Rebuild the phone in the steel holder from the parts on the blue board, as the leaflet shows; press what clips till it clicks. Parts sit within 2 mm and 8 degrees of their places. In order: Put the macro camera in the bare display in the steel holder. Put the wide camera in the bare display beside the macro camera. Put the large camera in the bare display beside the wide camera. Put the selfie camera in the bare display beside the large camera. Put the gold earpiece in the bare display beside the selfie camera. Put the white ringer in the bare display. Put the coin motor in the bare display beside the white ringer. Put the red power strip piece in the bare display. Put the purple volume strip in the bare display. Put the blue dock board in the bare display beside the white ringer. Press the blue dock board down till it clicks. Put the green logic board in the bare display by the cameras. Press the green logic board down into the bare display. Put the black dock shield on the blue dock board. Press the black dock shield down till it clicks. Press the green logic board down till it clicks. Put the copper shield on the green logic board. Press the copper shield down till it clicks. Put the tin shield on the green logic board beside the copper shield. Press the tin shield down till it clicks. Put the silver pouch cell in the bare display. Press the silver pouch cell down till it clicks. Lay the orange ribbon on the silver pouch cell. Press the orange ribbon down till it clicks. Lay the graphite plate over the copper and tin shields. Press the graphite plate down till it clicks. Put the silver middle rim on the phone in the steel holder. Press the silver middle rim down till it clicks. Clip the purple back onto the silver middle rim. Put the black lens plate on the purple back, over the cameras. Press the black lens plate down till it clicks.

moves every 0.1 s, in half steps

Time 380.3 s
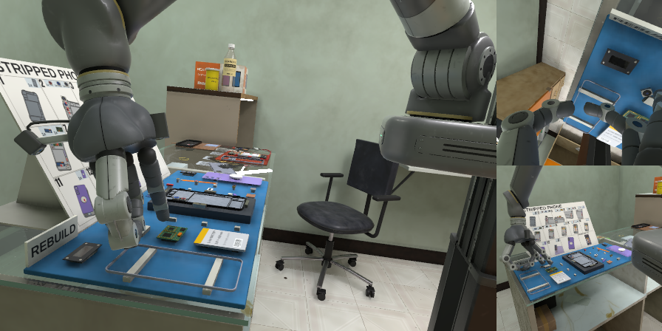C512 R469548338526594481482525595014t500480658i530624657m500518660r470624657e529425369

R500510500
hold
R500504500
R502502499
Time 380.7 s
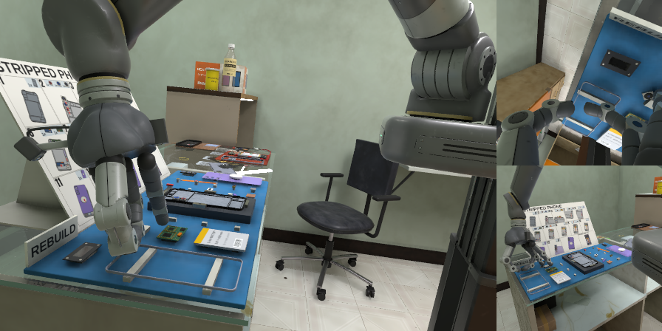C512 R469549338526595481482525595014t500480658i530624657m500518660r470624657e529425368

R505500496
R508498491
R511500488
R511500488
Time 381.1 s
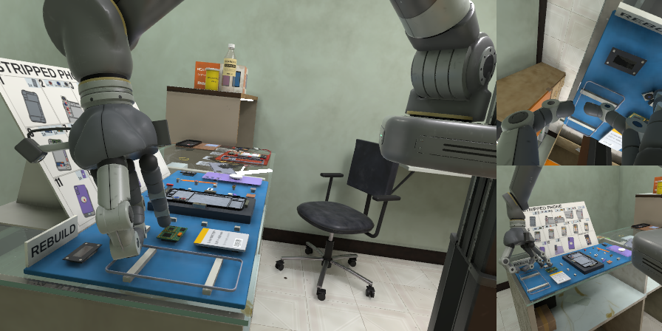C512 R471550336526595481482525595014t500480658i530624657m500518660r470624657e529425368

R511500488
R513500487
R511500488
R508498491
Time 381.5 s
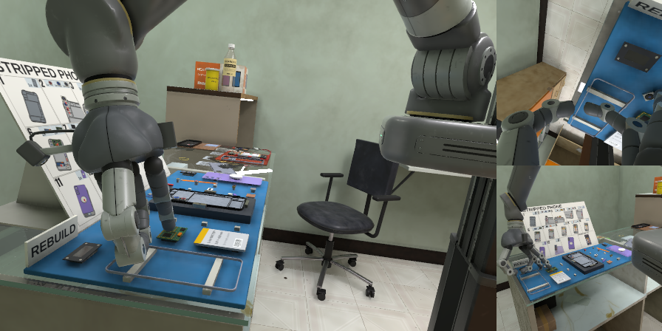C512 R473550334526595481482524595014t500480658i530625657m500518660r470624657e531424366

hold
R502494499
R500490503
R500486503
